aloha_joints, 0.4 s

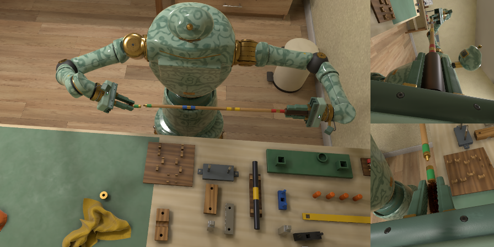R joints 75 69 -24 118 -77 99 -67, 430 -216 244, 0 82 -57, 100 1 1, 16. L joints -13 83 43 91 -45 115 130, 420 396 258, 1 -100 -2, -39 -2 92, 25. Torso joints 162. Base. Camera 1042 39 1295, -46 -3 -89, -7 100 0
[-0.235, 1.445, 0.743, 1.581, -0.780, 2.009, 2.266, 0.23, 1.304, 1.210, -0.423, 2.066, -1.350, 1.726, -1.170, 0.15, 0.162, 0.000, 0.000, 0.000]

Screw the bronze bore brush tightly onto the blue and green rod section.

[-0.236, 1.443, 0.741, 1.582, -0.770, 2.006, 2.264, 0.00, 1.326, 1.193, -0.427, 2.065, -1.355, 1.732, -1.148, 0.00, 0.162, 0.000, 0.000, 0.000]
